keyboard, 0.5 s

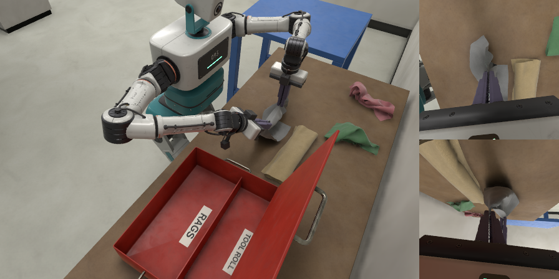R 216 771 728, 68 56 48, -58 0 81, 3. L 300 798 879, 1 100 0, 85 -1 -53, 3. Base. Camera 904, 0 76 65, 100 -1 0

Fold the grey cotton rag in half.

R> a14 r12 w3 k2 q3 j3 x2 L> a4 r25 w9 e1 x3
